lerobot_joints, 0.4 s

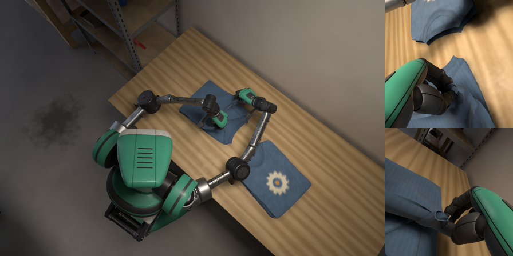R joints 100 33 -44 55 101 -85 -48, 700 -183 923, 4 26 -96, 37 89 26, 0, tips 16 44 122, 22 60 126, 5 58 125, -12 53 122, -28 53 109. L joints 113 -2 -66 73 87 -92 -11, 506 -148 925, 3 26 -97, -8 96 25, 0, tips 17 -48 121, 22 -61 126, 4 -57 125, -13 -53 122, -28 -54 109. Torso joints 91. Base. Camera 113 -263 2077, 26 17 -95, 55 -84 0
{"right_j1.pos": 99.9, "right_j2.pos": 33.2, "right_j3.pos": -44.3, "right_j4.pos": 55.1, "right_j5.pos": 100.6, "right_j6.pos": -85.1, "right_j7.pos": -47.8, "right_grip.pos": 0, "right_thumb_x.pos": 16.0, "right_thumb_y.pos": 44.0, "right_thumb_z.pos": 121.9, "right_index_x.pos": 21.8, "right_index_y.pos": 59.5, "right_index_z.pos": 126.0, "right_middle_x.pos": 4.6, "right_middle_y.pos": 58.4, "right_middle_z.pos": 125.4, "right_ring_x.pos": -12.5, "right_ring_y.pos": 52.6, "right_ring_z.pos": 122.3, "right_little_x.pos": -28.0, "right_little_y.pos": 53.5, "right_little_z.pos": 109.2, "left_j1.pos": 113.2, "left_j2.pos": -1.8, "left_j3.pos": -65.5, "left_j4.pos": 73.3, "left_j5.pos": 87.1, "left_j6.pos": -91.8, "left_j7.pos": -11.2, "left_grip.pos": 0, "left_thumb_x.pos": 17.1, "left_thumb_y.pos": -47.8, "left_thumb_z.pos": 120.9, "left_index_x.pos": 22.1, "left_index_y.pos": -60.9, "left_index_z.pos": 126.2, "left_middle_x.pos": 4.2, "left_middle_y.pos": -57.2, "left_middle_z.pos": 124.7, "left_ring_x.pos": -13.0, "left_ring_y.pos": -52.7, "left_ring_z.pos": 121.9, "left_little_x.pos": -27.7, "left_little_y.pos": -54.0, "left_little_z.pos": 108.9, "t1.pos": 90.7, "forward.pos": 0.0, "left.pos": 0.0, "turn_left.pos": 0.0}

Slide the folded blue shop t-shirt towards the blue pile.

{"right_j1.pos": 92.2, "right_j2.pos": 37.2, "right_j3.pos": -40.1, "right_j4.pos": 56.1, "right_j5.pos": 105.8, "right_j6.pos": -82.9, "right_j7.pos": -53.6, "right_grip.pos": 0, "right_thumb_x.pos": 21.5, "right_thumb_y.pos": 80.1, "right_thumb_z.pos": 98.8, "right_index_x.pos": 19.1, "right_index_y.pos": 31.7, "right_index_z.pos": 112.6, "right_middle_x.pos": 4.9, "right_middle_y.pos": 44.9, "right_middle_z.pos": 118.9, "right_ring_x.pos": -12.4, "right_ring_y.pos": 51.0, "right_ring_z.pos": 121.6, "right_little_x.pos": -28.0, "right_little_y.pos": 53.4, "right_little_z.pos": 109.2, "left_j1.pos": 118.7, "left_j2.pos": -7.6, "left_j3.pos": -77.4, "left_j4.pos": 66.7, "left_j5.pos": 92.2, "left_j6.pos": -86.7, "left_j7.pos": -11.2, "left_grip.pos": 0, "left_thumb_x.pos": 21.8, "left_thumb_y.pos": -80.6, "left_thumb_z.pos": 98.3, "left_index_x.pos": 19.3, "left_index_y.pos": -33.8, "left_index_z.pos": 113.5, "left_middle_x.pos": 4.8, "left_middle_y.pos": -45.0, "left_middle_z.pos": 118.6, "left_ring_x.pos": -12.9, "left_ring_y.pos": -53.1, "left_ring_z.pos": 121.7, "left_little_x.pos": -27.7, "left_little_y.pos": -54.0, "left_little_z.pos": 108.9, "t1.pos": 91.2, "forward.pos": 0.0, "left.pos": -0.1, "turn_left.pos": 0.0}
